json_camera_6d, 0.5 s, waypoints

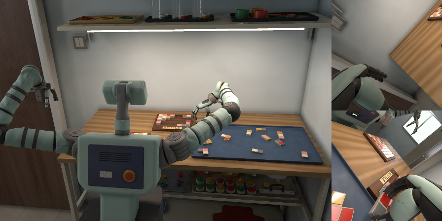R 200 42 1660, -7 91 41, -100 -5 -5, 45, tips 13 11 104, 18 68 105, 3 68 105. L -568 -38 1462, 4 91 41, -14 41 -90, 81, tips 13 10 103, 18 -89 104, 3 -90 105. Base. Camera 1643, -3 -91 -41
{"right": {"position": [0.200, 0.042, 1.660], "rotation": [0.026, 0.408, -0.913, -0.997, -0.053, -0.052], "gripper": 0.045, "thumb": [0.013, 0.011, 0.104], "index": [0.018, 0.068, 0.105], "middle": [0.003, 0.068, 0.105]}, "left": {"position": [-0.568, -0.038, 1.462], "rotation": [0.989, 0.025, -0.145, -0.143, 0.411, -0.901], "gripper": 0.081, "thumb": [0.013, 0.010, 0.103], "index": [0.018, -0.089, 0.104], "middle": [0.003, -0.090, 0.105]}, "base": [0.000, 0.000, 0.000]}

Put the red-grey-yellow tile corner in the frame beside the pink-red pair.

{"right": {"position": [0.087, 0.015, 1.746], "rotation": [-0.089, 0.416, -0.905, -0.987, -0.156, 0.025], "gripper": 0.030, "thumb": [0.014, 0.020, 0.103], "index": [0.018, 0.062, 0.104], "middle": [0.003, 0.064, 0.105]}, "left": {"position": [-0.568, -0.038, 1.462], "rotation": [0.989, 0.024, -0.146, -0.143, 0.411, -0.900], "gripper": 0.081, "thumb": [0.013, 0.010, 0.103], "index": [0.018, -0.089, 0.104], "middle": [0.003, -0.090, 0.105]}, "base": [0.000, 0.000, 0.000]}
